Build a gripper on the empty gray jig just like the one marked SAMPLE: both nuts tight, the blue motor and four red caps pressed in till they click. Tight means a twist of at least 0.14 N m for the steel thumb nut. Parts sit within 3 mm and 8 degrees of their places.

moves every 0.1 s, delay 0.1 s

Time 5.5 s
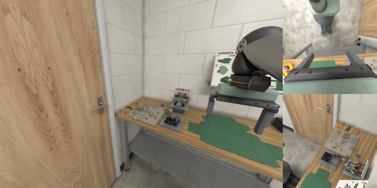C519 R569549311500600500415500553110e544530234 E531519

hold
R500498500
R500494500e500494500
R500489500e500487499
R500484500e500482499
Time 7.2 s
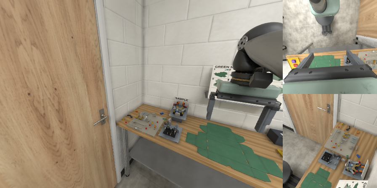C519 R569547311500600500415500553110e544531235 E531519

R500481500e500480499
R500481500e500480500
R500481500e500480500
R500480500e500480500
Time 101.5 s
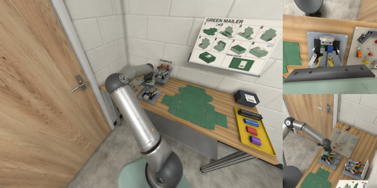C544 R512645405500600500406500534017e472561327 E479544

hold
hold
hold
R500503500
R500505500
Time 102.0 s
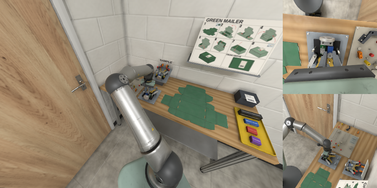C544 R512645405500600500406500534017e472561328 E479544

R500504500
hold
hold
R500501500500500500510
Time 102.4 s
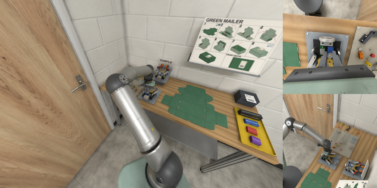C544 R512646405500600500406500534017e472562328 E479544

R500501500500500500507
hold
hold
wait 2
R500492500
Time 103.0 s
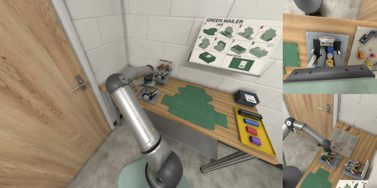C544 R512647405500600500406500534024e472562328 E479544

R499482500
R493468502501504501500e501490492
R484460507502509503503e500490491
R467466513503517507500e497495492
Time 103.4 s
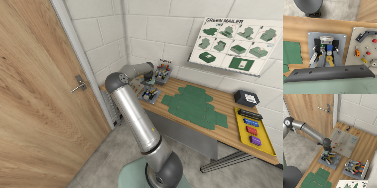C544 R510636406499600501407499538024e473558325 E479544

R453479519505525510500e492501494
R446490522505529511500e489506495
R445495522504529513500e488508497
R444499523503529514500
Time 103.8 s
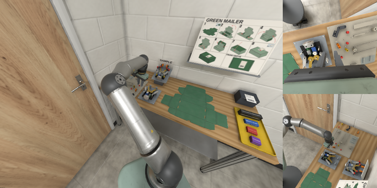C544 R490628414487599511429483568027e468560323 E479544

R443499523503530515500
R443500523502529516500
R444499523501528517500e491512502
R444500524499528519500e491515503
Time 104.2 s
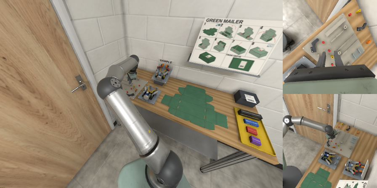C544 R465627425472593523471469590027e464565323 E479544

R444500523498528519500e491515503
R445501523497527519500e492515504
R444502523497525520500e493517506
R445505524496524521500
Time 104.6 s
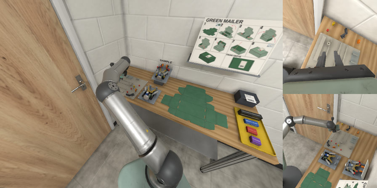C544 R441628435459585534518471594027e461572325 E479544

R446508523495523521500
R448513524495521520500
R450519523495518518500
R458527521496514515500
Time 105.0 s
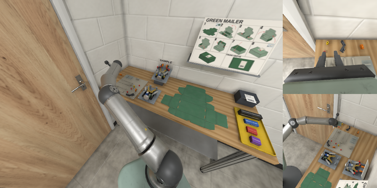C544 R417632445448574543554489583027e460583332 E479544

R469532518497509511500
R482527512499505506500
R492519507e500519506
R497510503
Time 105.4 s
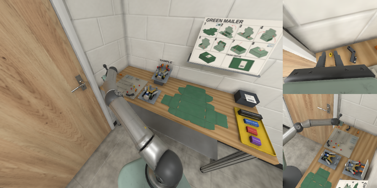C544 R406643451444569547564501576027e461595337 E479544

R500506502
hold
hold
hold
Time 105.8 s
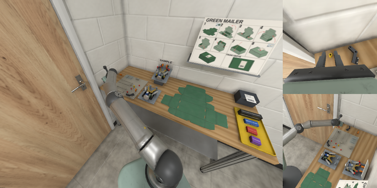C544 R405645452444568547564500576027e461596337 E479544

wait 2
R498508502
R496516504
R495520505
R495517504500499500500
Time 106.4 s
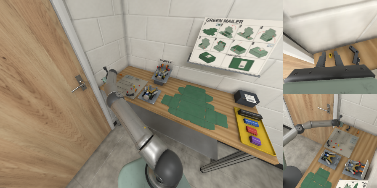C544 R404650453444568547564500576027e463601340 E479544

R497510503
hold
R500500499
R500500500500500500473
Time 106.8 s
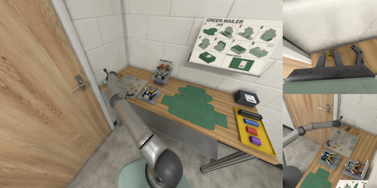C544 R403653454444568547564500577027e464604341 E479544

R500500500
hold
hold
hold
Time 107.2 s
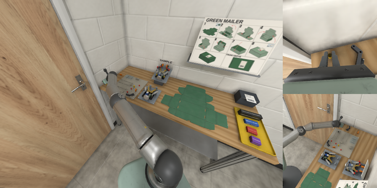C544 R403653454444568547564500577012e464603341 E479544

hold
R501492500
R505484498
R520481491500499500500
R535483484e487459477
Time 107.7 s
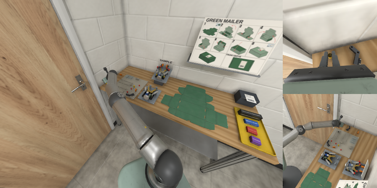C544 R407648453443568546563500577012e462596338 E479544

R545486479500498500500e490459476
R549491477499497499500
R551493476499497499500
R551493476499497499500
